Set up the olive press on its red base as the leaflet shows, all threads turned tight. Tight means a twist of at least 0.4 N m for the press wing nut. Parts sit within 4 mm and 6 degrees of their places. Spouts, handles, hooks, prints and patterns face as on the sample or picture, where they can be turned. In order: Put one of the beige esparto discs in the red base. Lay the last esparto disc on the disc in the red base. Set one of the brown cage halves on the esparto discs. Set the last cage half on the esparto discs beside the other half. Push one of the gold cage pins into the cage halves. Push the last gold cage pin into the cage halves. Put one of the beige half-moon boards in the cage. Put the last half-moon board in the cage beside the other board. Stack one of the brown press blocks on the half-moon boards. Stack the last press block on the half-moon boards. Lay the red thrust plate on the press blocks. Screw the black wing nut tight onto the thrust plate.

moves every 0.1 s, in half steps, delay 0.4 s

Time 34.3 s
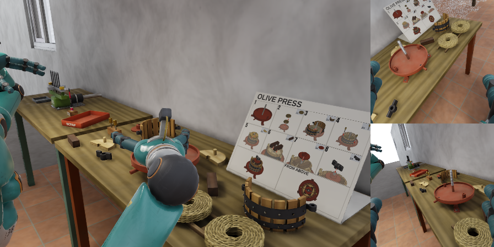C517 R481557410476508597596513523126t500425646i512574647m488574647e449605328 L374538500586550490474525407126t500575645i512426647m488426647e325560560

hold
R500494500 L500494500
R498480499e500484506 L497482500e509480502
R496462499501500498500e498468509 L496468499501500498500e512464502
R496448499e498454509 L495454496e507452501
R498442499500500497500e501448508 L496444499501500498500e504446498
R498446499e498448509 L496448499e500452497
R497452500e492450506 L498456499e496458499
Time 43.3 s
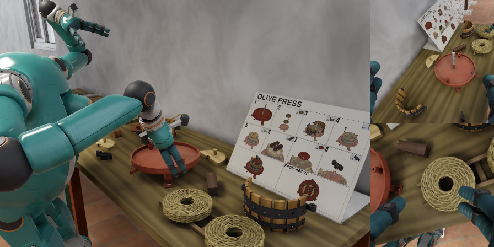C517 R491590451529587539530530410067t500457646i512541646m488541646e422555376 L409511580583550475458525413126t500575645i512426647m488426647e372534646

R492550485485532496500
R493540488489526495500
R496528491493520496500
R499516496
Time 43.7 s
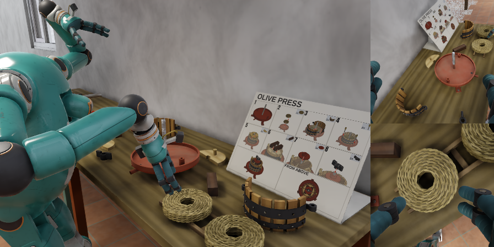C517 R489602447537591520506519402067t500457646i512541646m488541646e422558376 L409511580583550475458525413126t500575645i512426647m488426647e372534646

hold
hold
hold
R512522501
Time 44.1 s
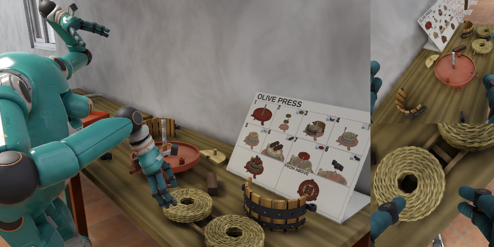C517 R488610444542591506489512401067t500457646i512541646m488541646e422563378 L409511580583550475458525413126t500575645i512426647m488426647e372534646

R524544502
R530554504
R528550505
R524544504
R518536503
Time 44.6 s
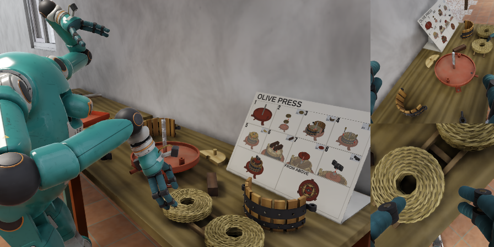C517 R489611444542591506489512401067t500457646i512541646m488541646e423564379 L409511580583550475458525413126t500575645i512426647m488426647e372534646

R508522500
hold
R500500500
hold
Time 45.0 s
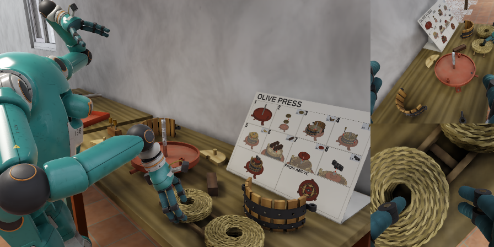C517 R495622445542591506489512401067t500457646i512541646m488541646e424571382 L409511580583550475458525413126t500575645i512426647m488426647e372534646

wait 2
Rt500505500i500495500m500495500
hold
Rt500505500i500495500m500495500
Rt500505500i500495500m500495500
Rt500505500i500495500m500495500
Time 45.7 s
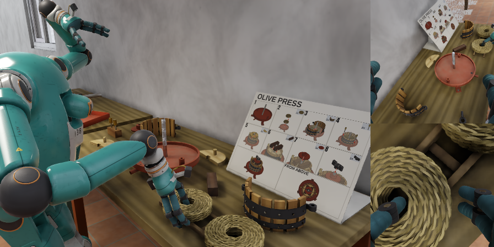C517 R496625445542591506489512401067t500457646i512541646m488541646e425573383 L409511580583550475458525413126t500575645i512426647m488426647e372534646

Rt500505500i500495500m500495500
Rt500505500i500495500m500495500
Rt500500499i500495500m500500501
Rt500502500i500499500m500499500
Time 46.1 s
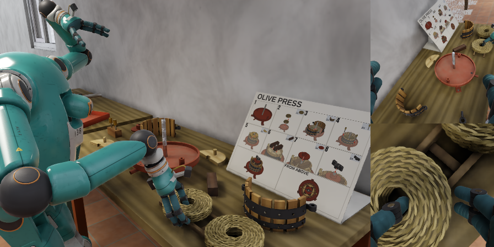C517 R496625445542591506489512401055t500463646i512535647m488535647e425573383 L409511580583550475458525413126t500575645i512426647m488426647e372534646

Rt500506499i500497499m500496499
Rt500510498i500495499m500493498
Rt500510498i500494499
R500486500t500510498i500493499m500493499
R499462502
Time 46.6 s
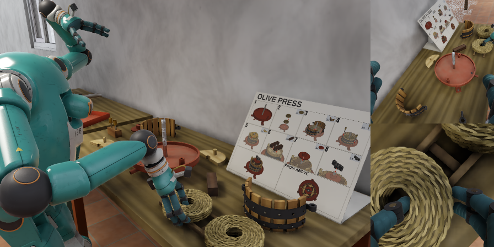C517 R496625445542591506489512401050t500465646i512531647m488533647e425573383 L409511580583550475458525413126t500575645i512426647m488426647e372534646

R499436510498492501500
R498420522497480505500m500492499
R498410537496470507500
R498410545496466507500
